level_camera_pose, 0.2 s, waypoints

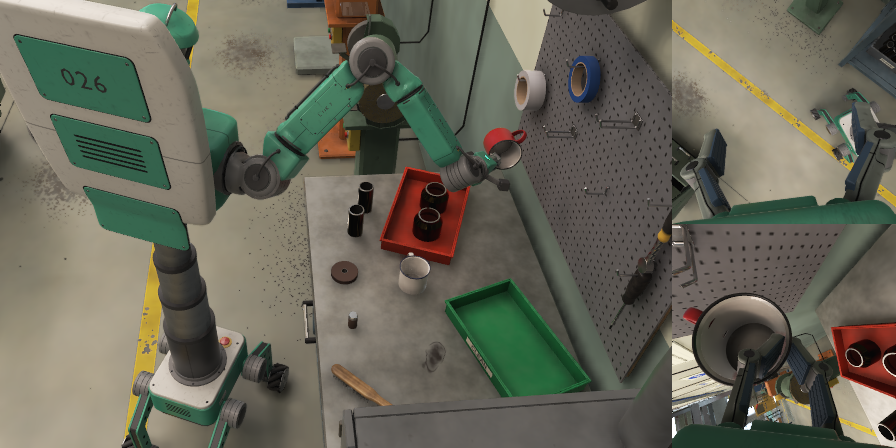R 445 1109 1327, 57 44 69, -49 86 -13, 3. L -647 1162 1706, 26 90 35, 81 -1 -58, 116. Base. Camera 1494, 2 71 70, 100 -2 0
R611777582557544569451586487003 L338791676526590535581499442116 B500500500

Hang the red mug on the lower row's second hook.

R618772585556536575454589492000
